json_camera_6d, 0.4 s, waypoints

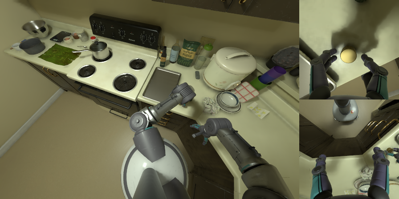R 252 180 517, 0 48 88, -40 -80 44, 83, tips 0 -50 96, 8 49 97, -8 49 97. L 261 31 833, 9 43 90, 49 77 -41, 45, tips 0 28 96, 8 -28 97, -8 -28 97. Camera 765, 0 -48 -88
{"right": {"position": [0.252, 0.180, 0.517], "rotation": [-0.916, 0.353, -0.192, -0.402, -0.804, 0.438], "gripper": 0.083, "thumb": [0.000, -0.050, 0.096], "index": [0.008, 0.049, 0.097], "middle": [-0.008, 0.049, 0.097]}, "left": {"position": [0.261, 0.031, 0.833], "rotation": [0.867, -0.477, 0.145, 0.491, 0.767, -0.414], "gripper": 0.045, "thumb": [0.000, 0.028, 0.096], "index": [0.008, -0.028, 0.097], "middle": [-0.008, -0.028, 0.097]}}

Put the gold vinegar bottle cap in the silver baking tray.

{"right": {"position": [0.252, 0.180, 0.517], "rotation": [-0.916, 0.354, -0.192, -0.402, -0.804, 0.438], "gripper": 0.083, "thumb": [0.000, -0.050, 0.096], "index": [0.008, 0.049, 0.097], "middle": [-0.008, 0.049, 0.097]}, "left": {"position": [0.262, 0.032, 0.836], "rotation": [0.867, -0.477, 0.145, 0.491, 0.767, -0.414], "gripper": 0.022, "thumb": [0.000, 0.017, 0.096], "index": [0.008, -0.017, 0.097], "middle": [-0.008, -0.017, 0.097]}}
